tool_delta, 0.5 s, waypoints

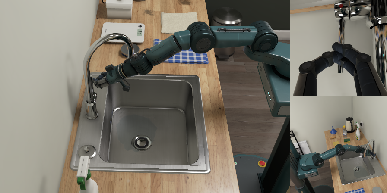R -180 996 1090, -81 56 15, -18 0 -98, 0, tips 0 0 115, 10 -3 121, -10 -7 118. Camera 2031, 1 70 71, 100 -2 0

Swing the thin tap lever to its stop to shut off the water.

R491511466497509498556t500464504i500536503m500549506
